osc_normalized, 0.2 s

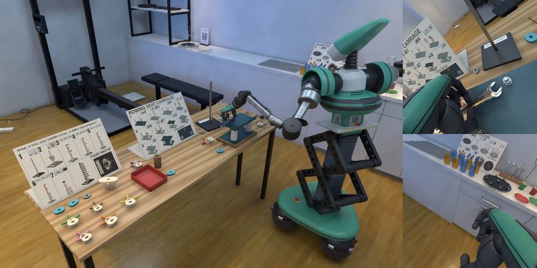R 547 -363 169, 27 22 -94, 64 -77 1, 34, tips 16 13 110, 15 80 110, 6 44 74, -10 40 66, -21 39 60. L 273 621 138, -7 -1 -100, -72 -69 5, 3, tips 18 -33 106, 18 -58 108, 7 -45 63, -10 -43 56, -22 -41 51. Base. Camera -1167 1261 940, 83 -27 -49, -30 -95 1

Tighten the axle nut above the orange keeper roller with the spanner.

[0.000, 0.000, 0.000, 0.000, 0.000, 0.000, 0.29, 0.000, 0.000, 0.000, 0.000, 0.000, 0.000, 0.000, 0.000, 0.000, 0.000, 0.000, 0.000, 0.000, 0.000, 0.000, 0.000, 0.000, -0.005, 0.000, 0.000, 0.000, 1.00, 0.000, 0.000, 0.000, 0.000, 0.000, 0.000, 0.000, 0.000, 0.000, 0.000, 0.000, 0.000, 0.000, 0.000, 0.000, 0.000, 0.000, 0.000]
